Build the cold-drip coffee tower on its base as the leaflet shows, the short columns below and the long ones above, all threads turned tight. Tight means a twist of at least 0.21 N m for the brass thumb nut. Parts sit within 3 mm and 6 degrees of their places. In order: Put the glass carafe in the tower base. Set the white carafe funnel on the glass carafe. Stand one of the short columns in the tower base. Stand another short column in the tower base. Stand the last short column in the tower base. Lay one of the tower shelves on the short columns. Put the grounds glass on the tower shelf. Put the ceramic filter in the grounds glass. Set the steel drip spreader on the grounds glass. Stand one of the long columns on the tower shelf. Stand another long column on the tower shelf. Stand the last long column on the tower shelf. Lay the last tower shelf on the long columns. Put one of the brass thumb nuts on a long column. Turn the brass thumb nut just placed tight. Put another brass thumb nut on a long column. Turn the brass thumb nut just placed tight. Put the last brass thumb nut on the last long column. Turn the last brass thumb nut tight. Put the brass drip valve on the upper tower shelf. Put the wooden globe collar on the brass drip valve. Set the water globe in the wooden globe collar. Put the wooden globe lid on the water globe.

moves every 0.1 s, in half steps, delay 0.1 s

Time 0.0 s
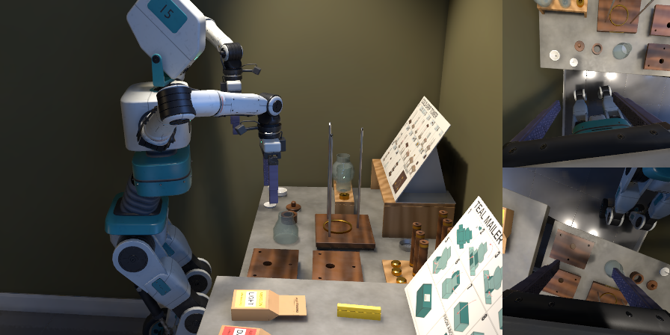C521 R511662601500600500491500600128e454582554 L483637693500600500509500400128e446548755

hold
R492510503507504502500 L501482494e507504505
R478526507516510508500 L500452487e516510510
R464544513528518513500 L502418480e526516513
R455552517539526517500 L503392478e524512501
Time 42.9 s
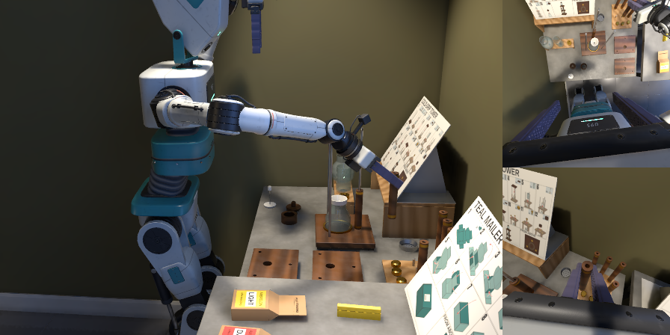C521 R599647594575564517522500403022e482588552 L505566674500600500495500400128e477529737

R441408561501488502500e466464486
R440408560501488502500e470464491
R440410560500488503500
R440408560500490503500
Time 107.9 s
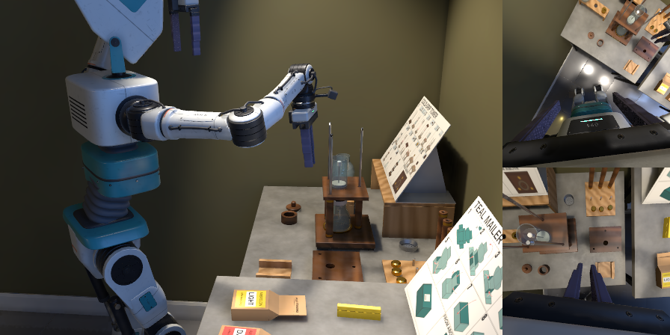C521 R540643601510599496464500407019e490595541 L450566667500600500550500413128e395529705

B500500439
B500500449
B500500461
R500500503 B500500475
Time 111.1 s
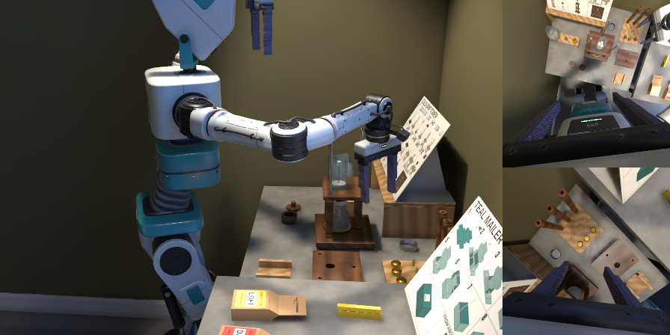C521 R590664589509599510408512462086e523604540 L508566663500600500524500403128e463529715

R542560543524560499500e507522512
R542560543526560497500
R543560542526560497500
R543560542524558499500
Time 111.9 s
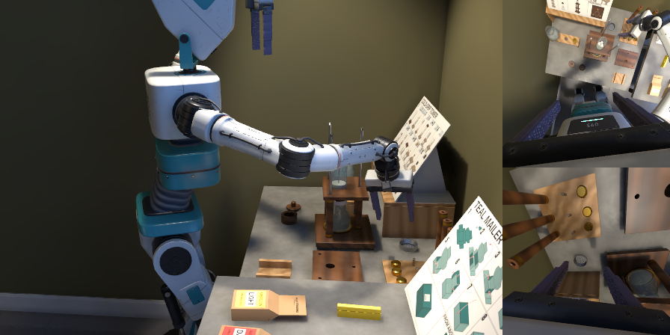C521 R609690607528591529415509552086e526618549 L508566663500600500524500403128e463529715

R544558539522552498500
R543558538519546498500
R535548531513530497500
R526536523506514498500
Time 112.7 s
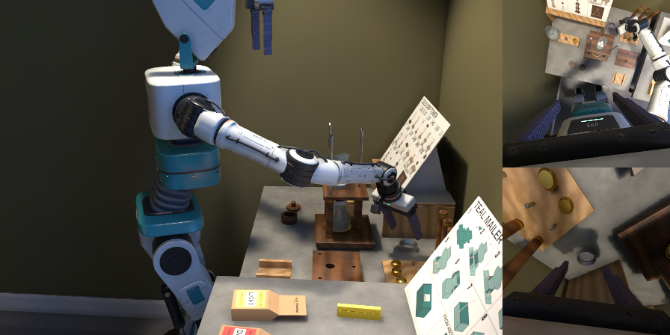C521 R619705617539587531439500579086e529627561 L508566663500600500524500403128e463529715

hold
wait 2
R507516505
R513532510
R514542512
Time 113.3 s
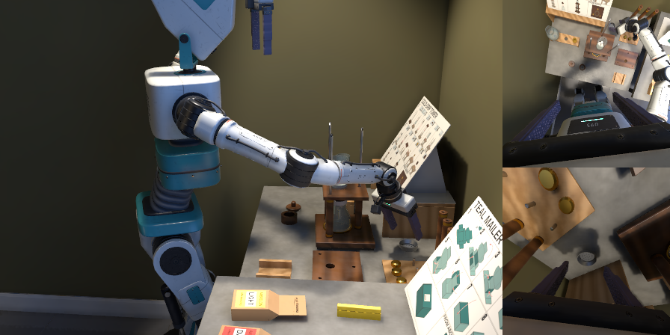C521 R620707617539587531439500579086e530629564 L508566663500600500524500403128e463529715

R516540510
R516536510
R513532507
R507520505
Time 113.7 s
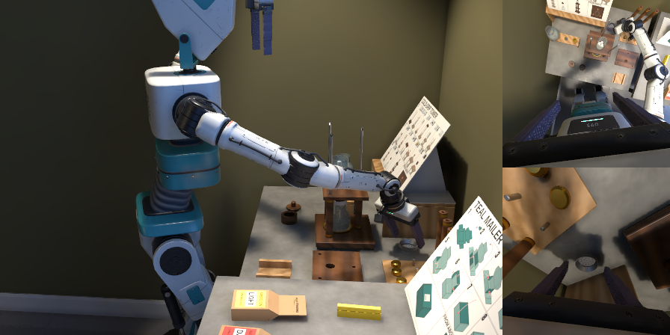C521 R624715620539587531439500579086e531633575 L508566663500600500524500403128e463529715

hold
hold
R502500499500500500463
hold
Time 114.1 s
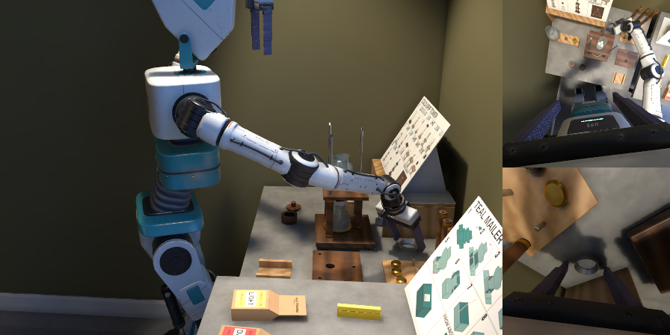C521 R624717620539587531439500579086e531633576 L508566663500600500524500403128e463529715

hold
hold
hold
hold
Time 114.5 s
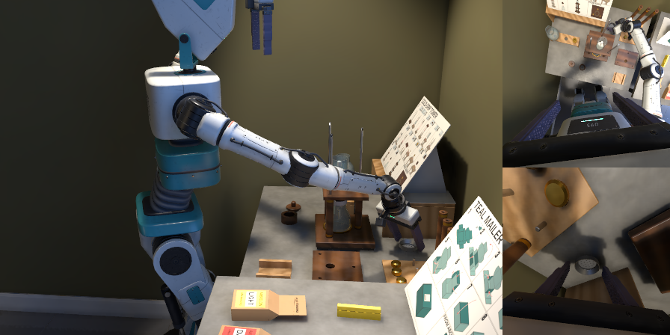C521 R624717620539587531439500579058e531633576 L508566663500600500524500403128e464529715

hold
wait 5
R497500500
hold
hold
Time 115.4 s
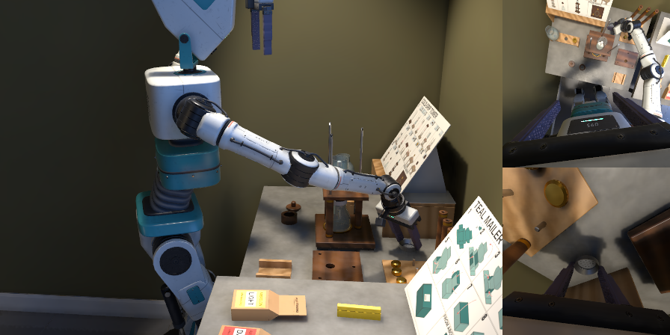C521 R624717620539587531439500579058e531633575 L508566663500600500524500403128e464529715

hold
R497472500e503480475
R493442501500498500500
R476420499500488500500
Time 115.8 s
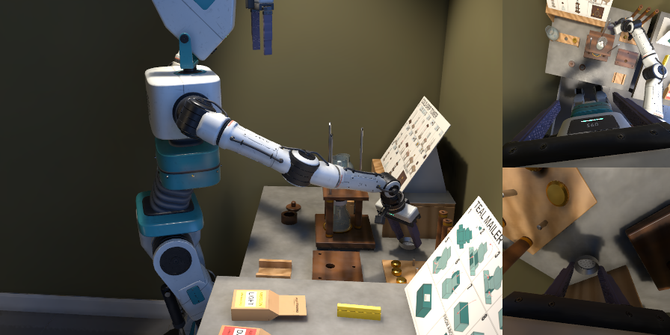C521 R623711620540587531438500579058e531629570 L508566663500600500524500403128e464529715

R460414501500474500500
R454416503500462500500
R452424504501454502500
R452428504501452502500
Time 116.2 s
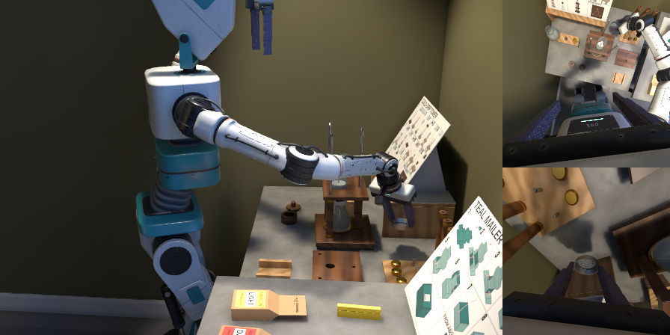C521 R614694620531587539421501561058e529623556 L508566663500600500524500403128e464529715

R454428503501452502500
R454430503501452502500e501468482
R452428504501450502500
R453430502500450500500
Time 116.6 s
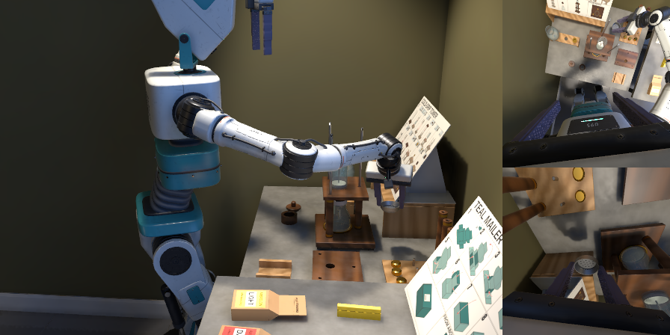C521 R604678621515587548404500529058e528616552 L508566663500600500524500403128e464529715

R453430502500452500500
R452430500500452500500
R453428499500452500500
R453428499500452503500
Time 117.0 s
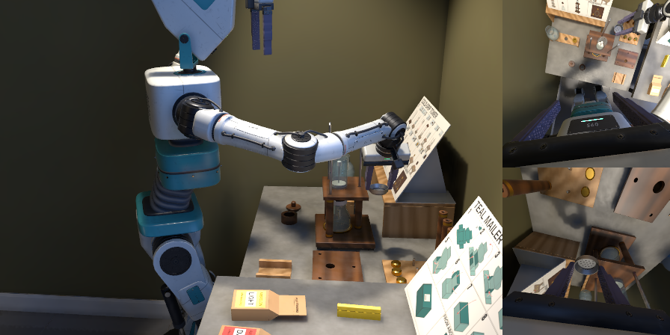C521 R593663620498587550400501494058e529611551 L508566663500600500524500403128e464529715

R452428500500452503500
R449428507500458500500
R445428518500466500500
R448442534500478500500e504476505
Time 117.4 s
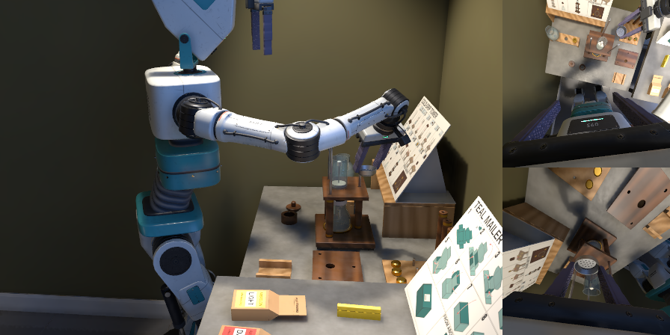C521 R582647622483587546407501463058e531606553 L508566663500600500524500403128e464529715

R454464549e505486506
R461484561e506496511
R466496567e509500518
R468500569501500502500
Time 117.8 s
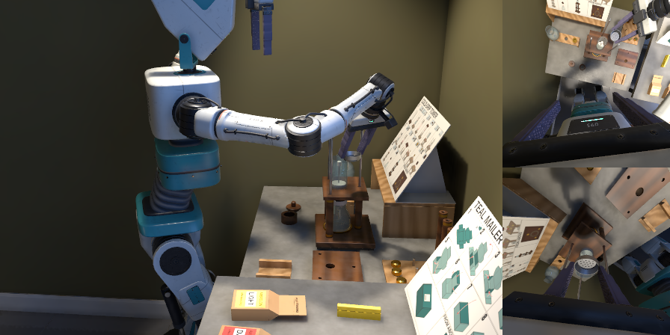C521 R573642634481587545408501460058e532604556 L508566663500600500524500403128e464529715

R471504566
R478508550
R486510534
R492508516
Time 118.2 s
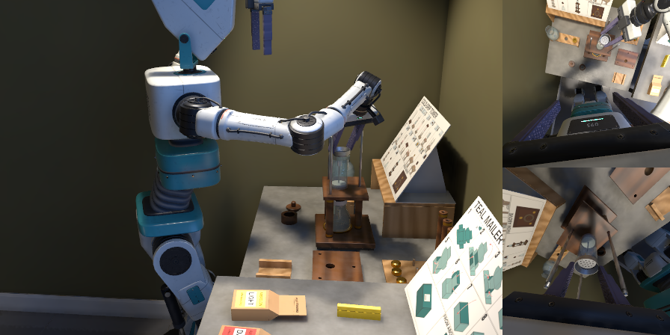C521 R568644646480587546408500460058e534605560 L508566663500600500524500403128e464529715

hold
hold
hold
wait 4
R501504502
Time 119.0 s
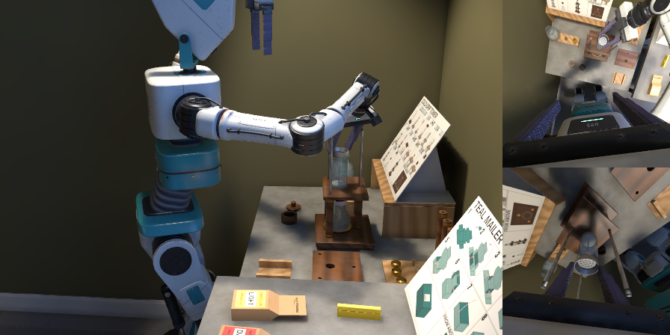C521 R568644646480587546408500460058e534605560 L508566663500600500524500403128e464529715

R503508500501500502500
R501510502
R500510500
R500510500
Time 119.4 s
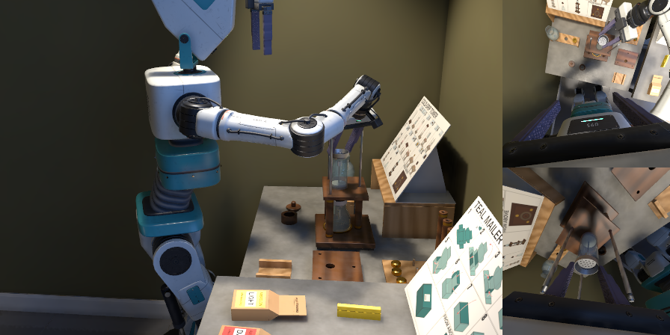C521 R568646646480586546408500460058e534606560 L508566663500600500524500403128e464529715

R500510500
R500512500
R500510500
hold
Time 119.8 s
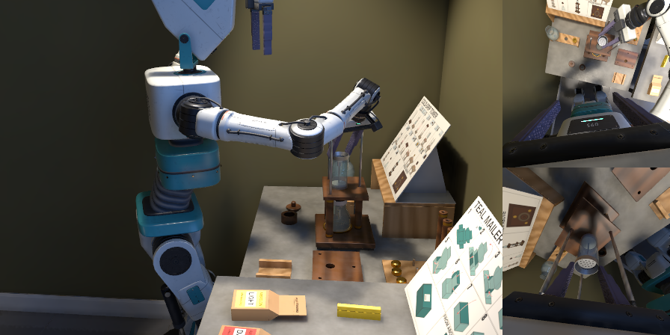C521 R569648646480586546408500460058e534607560 L508566663500600500524500403128e464529715

hold
R500502500500500500511
hold
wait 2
R500502500
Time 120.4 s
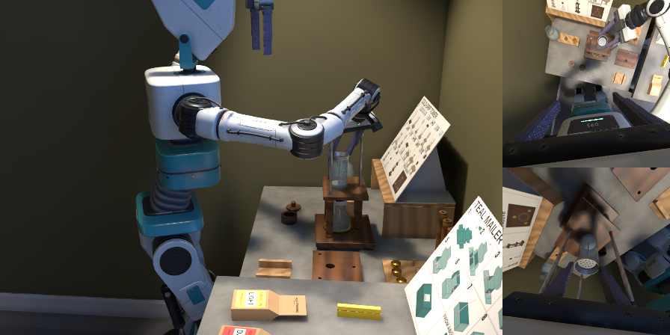C521 R568649646479586546408500460069e534608560 L508566663500600500524500403128e464529715

hold
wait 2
R506474488
R512450473
R522452450
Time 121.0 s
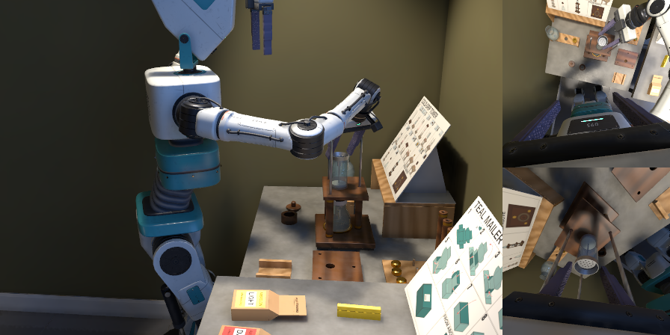C521 R569645645480586546408500460069e534605560 L508566663500600500524500403128e464529715

R531470432e490476475
R538484419e491480476
R546488416499502496500
R552492424493510478500
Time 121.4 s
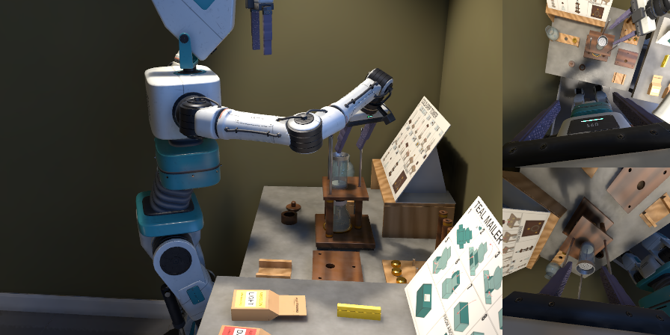C521 R576639629480586546408500460069e532602554 L508566663500600500524500403128e464529715

R556492435488520459500
R556492445486526447500
R557490450485528443500
R557490450485526443500
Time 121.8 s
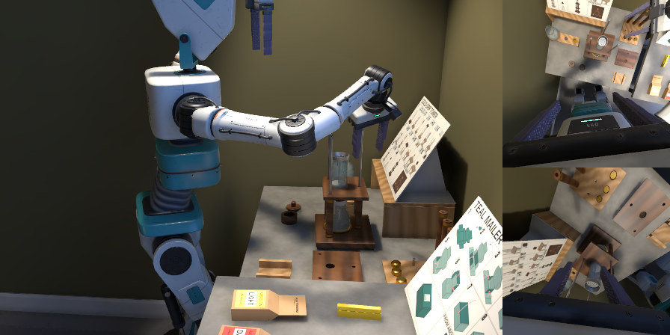C521 R589637615515591539407527473069e524601541 L508566663500600500524500403128e464529715

R556488451485526443500
R549486456486526447500
R543484461490522455500
R537486466494514467500
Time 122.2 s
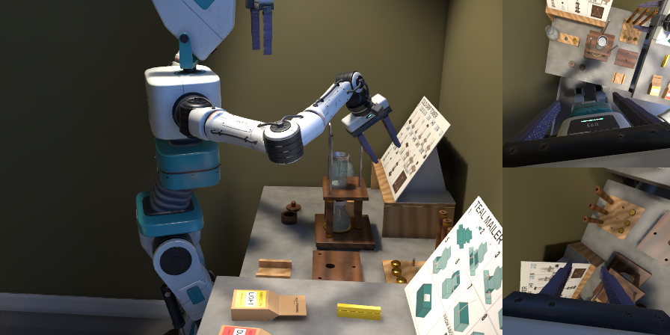C521 R600634605557579523422560485069e516602533 L508566663500600500524500403128e464529715

R529490469495510478500
R516494482497506490500
hold
hold
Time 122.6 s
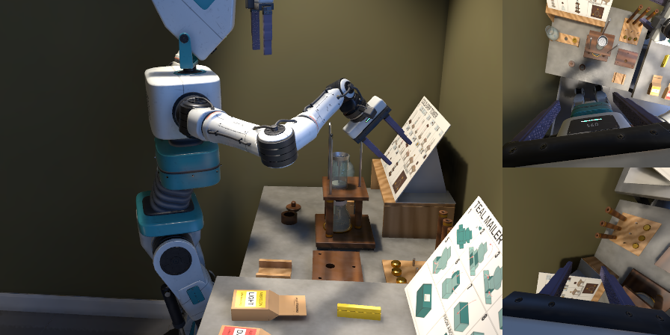C521 R605632600568571517430570488069e514602531 L508566663500600500524500403128e464529715

R500500500
B498500501
B490500509
B475499522
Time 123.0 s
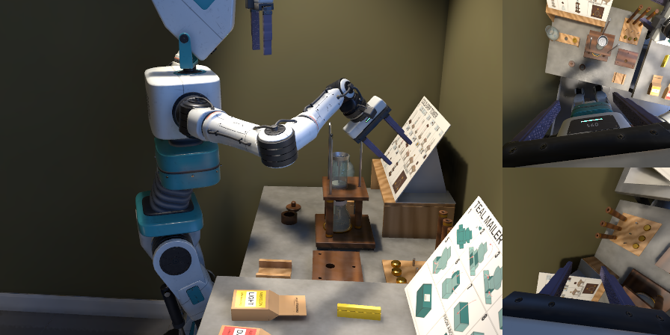C521 R604633602568571517430570488069e514602531 L507566663500600500525500403128e461529715

R497496502 B461499534
B455499539
B458499536
B470499526
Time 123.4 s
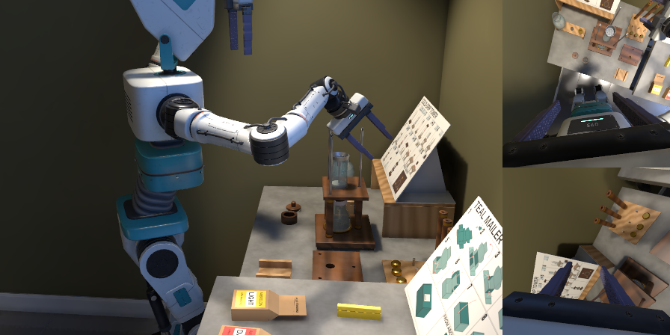C521 R590632615566571525432570480069e509602536 L486566666501600500535500407128e437529712

B487499512
R504506499
R504506499
hold
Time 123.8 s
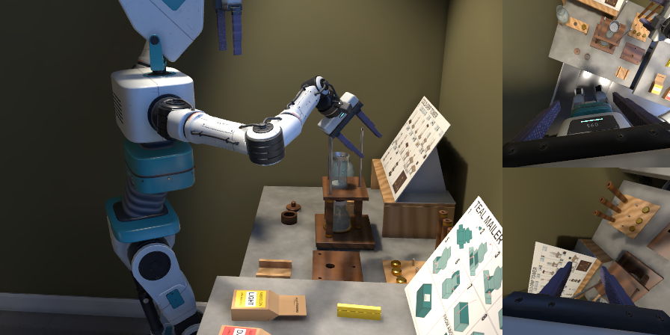C521 R588633617565571526432570479069e508602536 L484566666500600500538500407128e432529711

hold
hold
hold
hold
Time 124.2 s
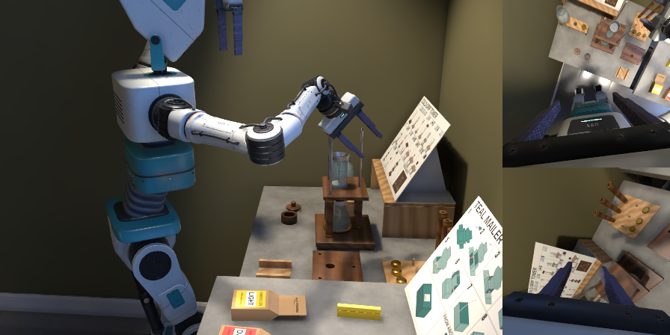C521 R588632617565571526432570479069e508602536 L484566666500600500537500407128e432529711

hold
R514514492496498501477
R531532481489496499500
R546552468470490498500
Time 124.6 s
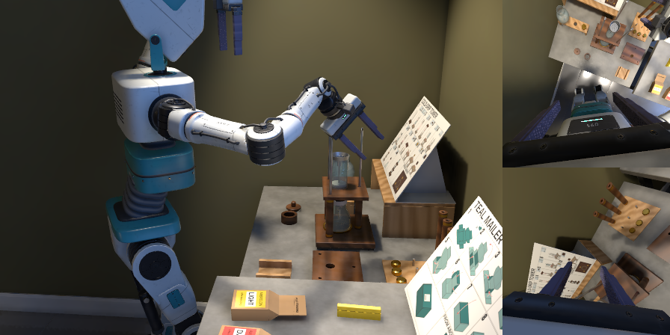C521 R591635615565572524433569475069e508603536 L484566666500600500537500407128e432529711

R559560459452482497500
R564564455443480496500
R563564453441478496500
R563562453441478496500
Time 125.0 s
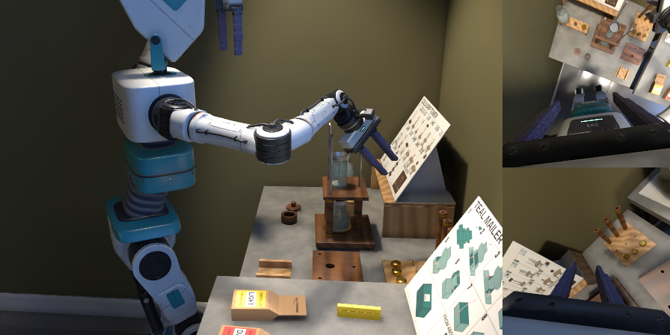C521 R604649606564577504440554440046e514605544 L484566666500600500537500407128e432529711

R565562454439478494500
R565562454439478494500
R564560455441478496500
R561554457445480495500
